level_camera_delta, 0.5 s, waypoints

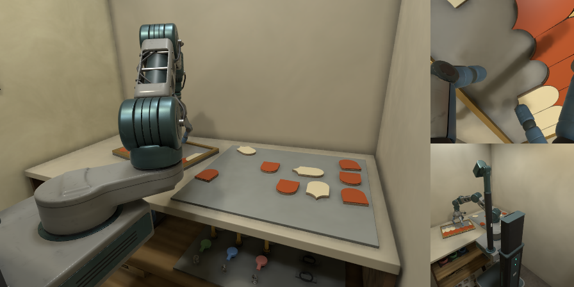R -185 316 1009, -9 100 4, -91 -9 41, 66, tips 0 -43 158, 124 0 138, 0 42 157, -124 0 138. Base. Camera 379, -2 33 94, 100 5 0

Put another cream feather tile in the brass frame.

R697500459500434492501t500500500i500500500m500500500r501500501 B500500500
